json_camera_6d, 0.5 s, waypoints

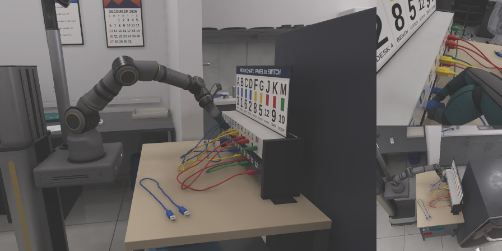R 159 -1 1048, 62 70 34, -2 45 -89, 2, tips 10 30 103, 13 50 105, 5 38 53. Base. Camera 394, -3 -97 -23
{"arm": {"position": [0.159, -0.001, 1.048], "rotation": [0.781, -0.552, -0.292, -0.018, 0.448, -0.894], "gripper": 0.002, "thumb": [0.010, 0.030, 0.103], "index": [0.013, 0.050, 0.105], "middle": [0.005, 0.038, 0.053]}, "base": [0.000, 0.000, 0.000]}

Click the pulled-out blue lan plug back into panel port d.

{"arm": {"position": [0.172, -0.002, 1.054], "rotation": [0.772, -0.517, -0.370, -0.083, 0.496, -0.864], "gripper": 0.000, "thumb": [0.018, 0.065, 0.083], "index": [0.022, 0.013, 0.080], "middle": [0.005, 0.038, 0.052]}, "base": [0.000, 0.000, 0.000]}
